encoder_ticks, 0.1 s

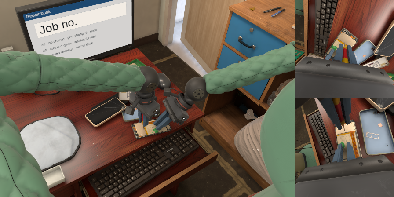R joints 80 64 -113 121 89 -26 -30, 608 -194 21, 15 66 -74, 97 -22 0, 13. L joints 94 12 -115 105 87 -65 13, 629 -139 56, 0 0 -100, 98 17 0, 13. Torso joints 662. Base. Camera 95 211 824, 58 -40 -71, -53 -85 4
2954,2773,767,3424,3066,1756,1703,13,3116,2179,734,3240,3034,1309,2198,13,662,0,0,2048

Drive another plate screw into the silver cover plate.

2952,2770,764,3421,3060,1754,1708,13,3115,2179,734,3240,3034,1309,2198,0,661,0,0,2048
